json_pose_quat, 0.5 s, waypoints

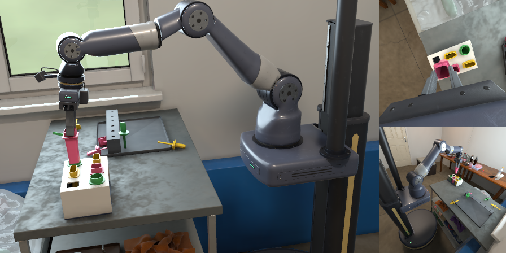R 697 79 246, 14 -1 -99, -8 -100 0, 30. Base. Camera 588 1259 683, -17 -92 -36, -98 20 -4
{"arm": {"position": [0.697, 0.079, 0.246], "rotation": [0.002, 0.997, -0.039, 0.069], "gripper": 0.030}, "base": [0.000, 0.000, 0.000]}

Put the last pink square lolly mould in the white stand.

{"arm": {"position": [0.709, 0.110, 0.206], "rotation": [0.000, 0.998, -0.006, 0.068], "gripper": 0.021}}
